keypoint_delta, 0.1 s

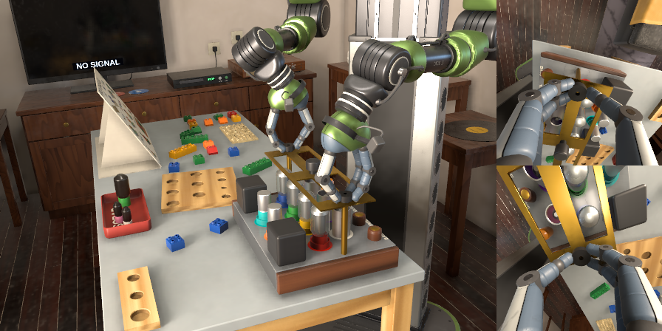R 75 390 1080, 1 100 0, -100 1 -4, 17, tips 0 -17 144, 12 18 146, -12 17 147. L 153 390 801, 0 100 -1, -90 0 -43, 17, tips 0 17 144, 12 -16 146, -12 -18 146. Base. Camera 570, -2 38 93, 100 6 0

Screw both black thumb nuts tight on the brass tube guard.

R500499499483501494514500507t500513495i500485495m500485495 L499500500513499515490499491t500487495i500513495m500514495
